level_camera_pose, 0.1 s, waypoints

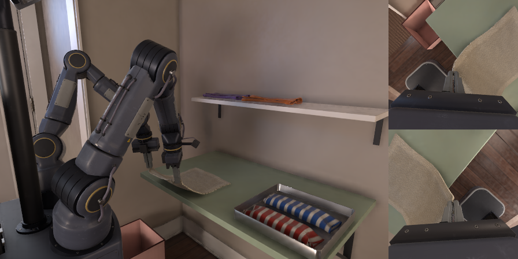R -67 393 879, 10 99 9, -7 9 -99, 4. L -202 393 1035, 10 99 9, 99 -9 -8, 2. Base. Camera 489, 0 22 98, 100 1 0
R483598470510599509493509401004 L449598509510599509599491492002 B500500500

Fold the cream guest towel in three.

R480599469510599509493509401001 L446599508510599509599491492001
